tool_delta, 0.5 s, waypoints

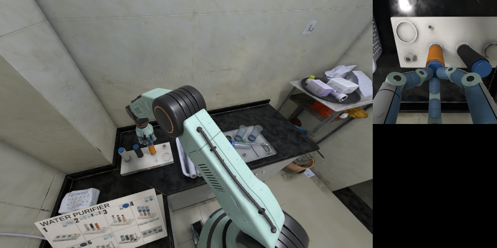R -229 634 436, 0 100 0, -97 1 25, 8, tips 0 -12 146, 10 6 146, -10 6 146. Base. Head -16 48. Camera 827, 0 74 67, 100 0 0

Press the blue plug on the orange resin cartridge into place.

R500500517500500500501t500500500i501501500m499501500 B500500500
